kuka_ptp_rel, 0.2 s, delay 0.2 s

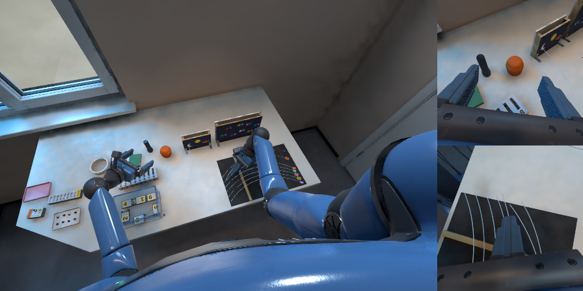R joints 14 15 68 -149 107 -125, 453 -197 55, -25 57 -78, 91 41 0, 0. L joints 15 0 97 50 -62 107, 579 194 168, 69 -51 -51, -67 -72 -17, 94. Torso joints 742. Base. Head -16 57. Camera 98 -19 893, 52 -15 -84, -28 -96 0

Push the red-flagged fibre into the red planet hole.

R: PTP_REL {A1 0.02, A2 0.22, A3 -0.18, A4 0.06, A5 0.36, A6 0.25}
